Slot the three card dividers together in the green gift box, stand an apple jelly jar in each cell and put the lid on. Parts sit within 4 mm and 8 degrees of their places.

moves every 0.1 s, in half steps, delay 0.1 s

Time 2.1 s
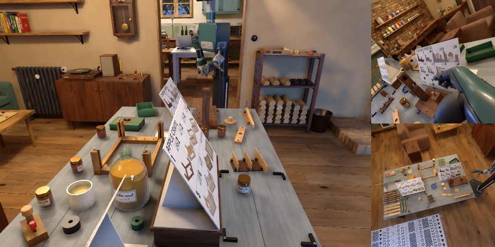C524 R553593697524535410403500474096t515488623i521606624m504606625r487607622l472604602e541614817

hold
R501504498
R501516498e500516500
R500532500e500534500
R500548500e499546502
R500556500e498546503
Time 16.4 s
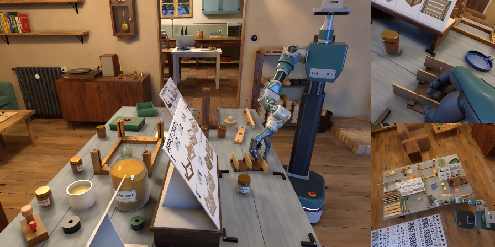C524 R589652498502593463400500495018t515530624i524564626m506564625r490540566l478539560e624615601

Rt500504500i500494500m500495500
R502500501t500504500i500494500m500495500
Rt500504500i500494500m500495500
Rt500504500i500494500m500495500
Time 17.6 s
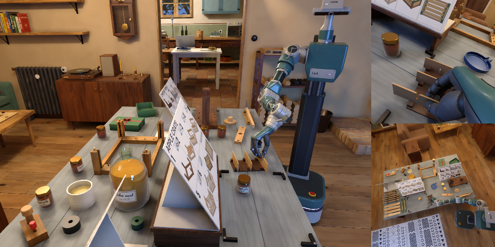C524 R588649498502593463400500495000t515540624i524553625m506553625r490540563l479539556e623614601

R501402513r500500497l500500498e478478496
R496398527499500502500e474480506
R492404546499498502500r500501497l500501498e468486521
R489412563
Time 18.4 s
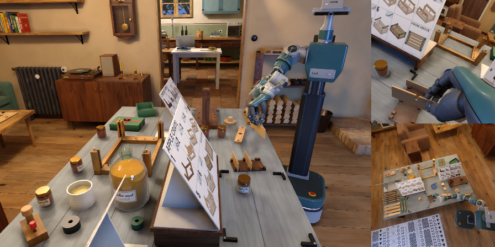C524 R584613515501593462400499493000t515539624i523552625m506553625r490541557l478541552e611608609

R485422576r500502499e462478539
R485422576502498501500
R485422576
R485422576499498502500
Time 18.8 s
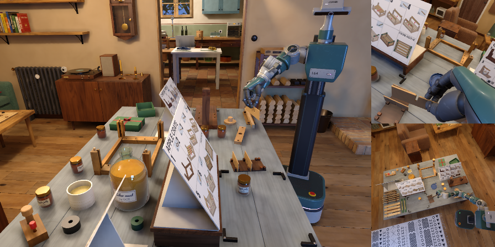C524 R581597530501593462400498492000t515539624i523552625m506553625r490543556l478542551e604604617

R485422576499498502500
R486422578
R487422577502498501500e459450544
R486424574e447428568
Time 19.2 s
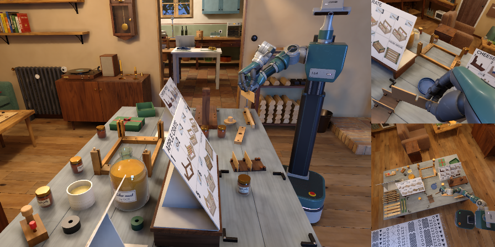C524 R577582545501592461400497491000t515539624i523552625m506553625r490543556l478542551e598599623

R486430568502498501500e450424577
R489438561500498500500e464434568
R493454544e479454546
R498466530e488470531
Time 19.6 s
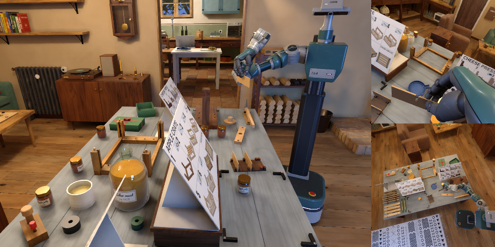C524 R573568559500593462401496490000t515539624i523552625m506553625r490543556l478542551e588585636

R500482514e493484520
hold
hold
hold
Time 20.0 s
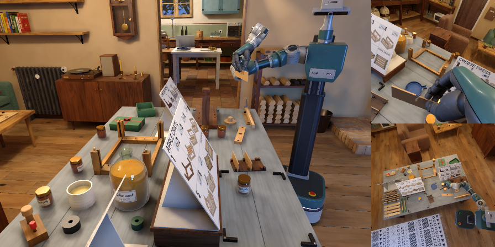C524 R572563563501593462401496489000t515539624i523552625m506553625r490543556l478542551e587581640

B499499500
B496497500
B489493500
B480488501
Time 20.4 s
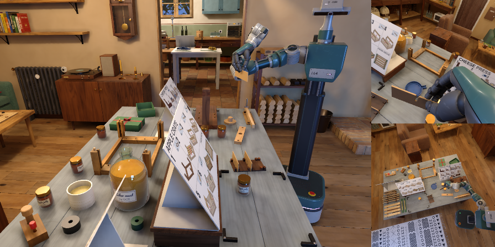C524 R572564564501593462401496489000t515539624i523552625m506553625r490543556l478542551e586581640

B471483501
B464478501
B457474501
B451471502
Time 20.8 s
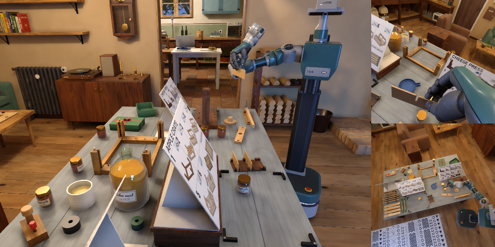C524 R571563578501593462401496489000t515539624i523552625m506553625r490543556l478542551e585581653

B446468503
B443465503
R504498501 B440463503
B438462502
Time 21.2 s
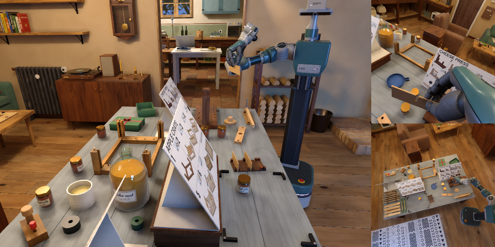C524 R569563603501593462401496488000t515539624i523552625m506553625r490543556l478542551e583581676

B436462503
Rm500495498 B437462503
B439463503
B442464502
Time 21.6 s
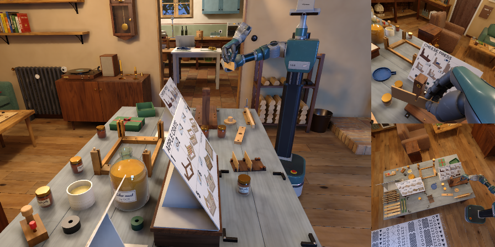C524 R567563632501592462401496487000t515539624i523552625m506553625r490543556l478542551e580581705

B445467502
B450470502
B456473502
B462477502
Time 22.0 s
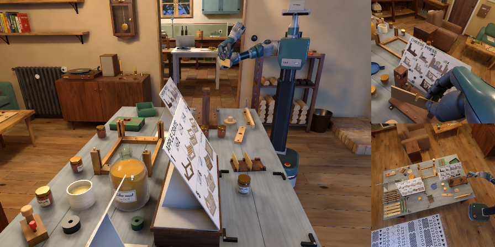C524 R564563657502592462401496487000t515539624i523552625m506553625r490543556l478542551e577581731

B469482501
B477487501
B486492501
B494496501
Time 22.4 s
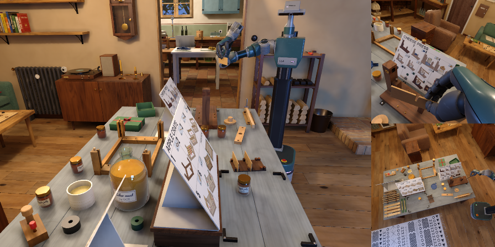C524 R563563670502592462401496486000t515539624i523552625m506553625r490543556l478542551e576581745

B500496500
B503492500
B505485501
B506478501
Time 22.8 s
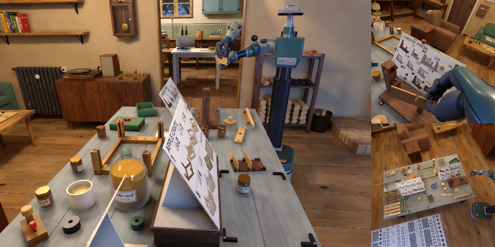C524 R562563670502593462401496486000t515539624i523552625m506553625r490543556l478542551e574581747

B507471501
B508466501
B510462501
B511458501
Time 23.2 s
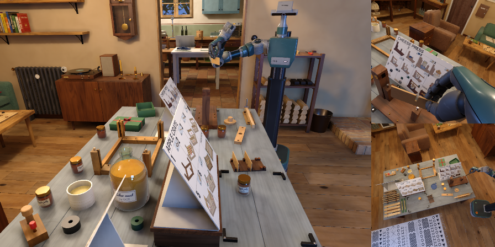C524 R549563672502593462401496486000t515539624i523552625m506553625r490543556l478542551e563581749

B512455502
B513452502
B513449502
B514448502
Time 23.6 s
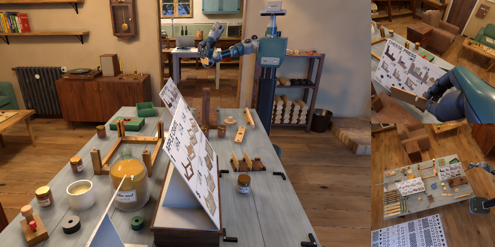C524 R531563675502593462401496486000t515539624i523552625m506553625r490543556l478542551e545581751

B514448503
B514449502
B513449502
B513451502
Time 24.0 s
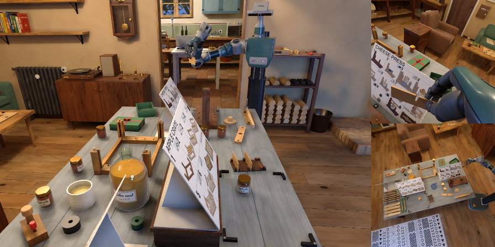C524 R509563677502593462401496485000t515539624i523552625m506553625r490543556l478542551e523581754

B512454502
B511458502
B510463501
B509468501
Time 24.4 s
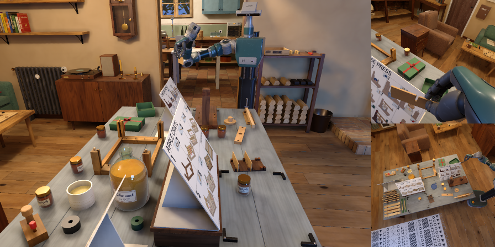C524 R491563679503593462401496484000t515539624i523552625m506553625r490543556l478542551e503581756

B507473501
B505478501
B504484501
B503491500
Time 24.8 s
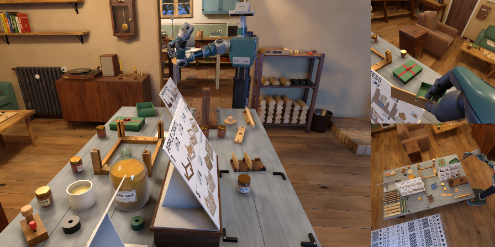C524 R480563681503593462401496484000t515539624i523552625m506553625r490543556l478542551e492581757

hold
hold
hold
hold
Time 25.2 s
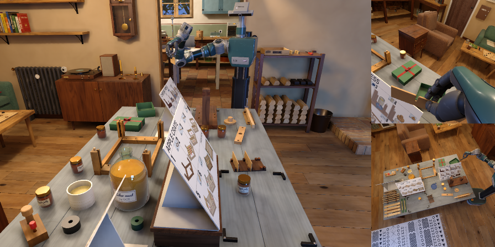C524 R479563681503593462401496484000t515539624i523552625m506553625r490543556l478542551e489581758

hold
hold
hold
hold
R490512497e496496522
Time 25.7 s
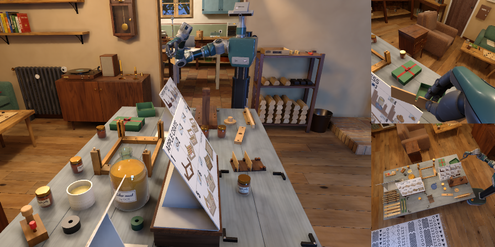C524 R479563681503593462401496484000t515539624i523552625m506553625r490543556l478542551e489581758

R470528493502500501500e493490544
R450546491e492480556
R440556487502500501500e496490551
R433566487502500501500
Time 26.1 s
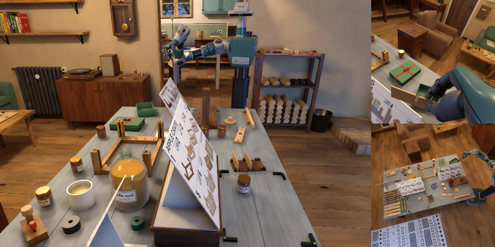C524 R473569679502593463401496484000t515539624i523552625m506553625r490543556l478542551e488578764

R430570484502500501500
R426574486502500501500
R428576488503500502500e508528503
R428578490503500502500
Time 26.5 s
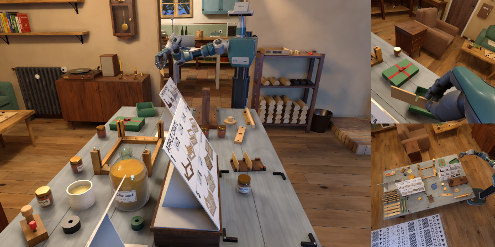C524 R458583676502594465401497484000t515539624i523552625m506553625r490543556l478542551e488581770

R431578490503500502500
R433582494
R437584499503500502500
R442588505
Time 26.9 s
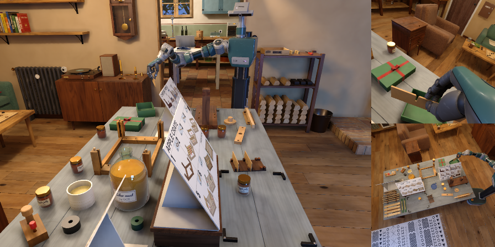C524 R443599673502594467401496483000t515539624i523552625m506553625r490543556l478542551e490586769

R447590509503502502500
R452594512
R455592515503500502500
R465586514
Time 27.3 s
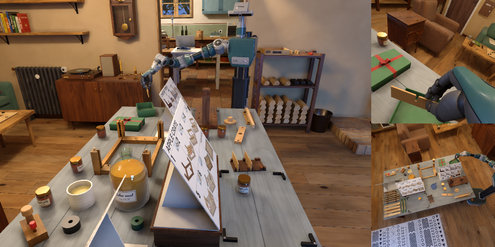C524 R432618675501595469401496484000t515539624i523552625m506553625r490543556l478542551e492590768

R475574511502500504500
R488558506
R498542503
R500520503
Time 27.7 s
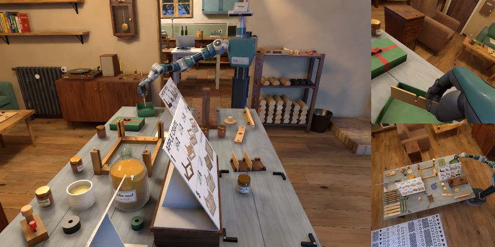C524 R425634677500596471402495483000t515539624i523552625m506553625r490543556l478542551e494595767

R503506502
hold
hold
hold
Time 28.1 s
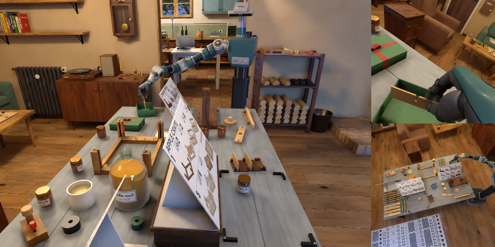C524 R425637677500596471401495484000t515539624i523552625m506553625r490543556l478542551e494596767

hold
R503496500
hold
hold
R504498501
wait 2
R504498498500498500500
R506498495503496500500
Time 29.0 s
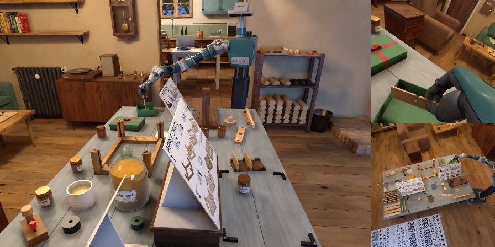C524 R425637677500596471401495484000t515539624i523552625m506553625r490543556l478542551e494596767

R506500492503494500500
R505500493502494501500
R503502500
R503504502
